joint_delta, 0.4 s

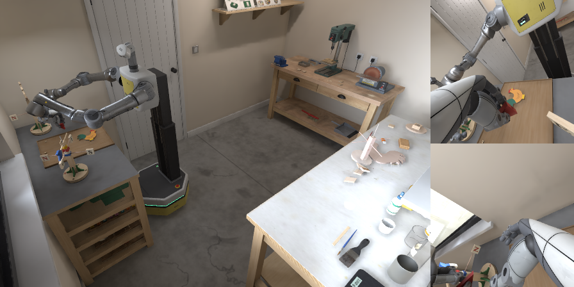R joints 41 67 -40 111 90 -33 85, 675 -196 1144, -3 96 -28, 92 -8 -39, 76, tips 11 5 134, 26 96 135, 7 97 136, -11 43 71. L joints 77 19 -40 66 108 -103 -74, 635 -48 1140, -5 -11 -99, 76 65 -11, 7, tips 17 -39 134, 26 -62 135, 7 -62 135, -11 -47 60. Torso joints 822. Base. Camera 797 1778 2081, -53 -61 -59, -76 65 0

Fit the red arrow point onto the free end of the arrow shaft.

R500500500500500500500499t500500500i500500500m500500500r500500500 L575549349491630456231493t499483494i498508497m500508496r500500500 B500500500
